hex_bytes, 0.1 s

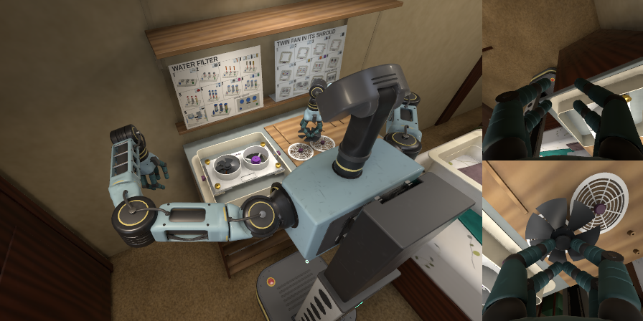R 290 705 848, -1 100 -7, 99 -1 -16, 18, tips 19 -17 131, 19 18 131, -19 6 128, -19 -7 127. L -345 649 536, 17 99 -1, 8 0 100, 32, tips 19 24 131, 19 -24 131, -19 -24 131, -19 24 131. Base. Camera 828, -4 72 70, 100 6 0

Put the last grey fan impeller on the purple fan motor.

76E6B77FE7ED7F9712F7E800800800800800800800800800800800800800800800800800800B62800800800800800800800800800800800800800800800
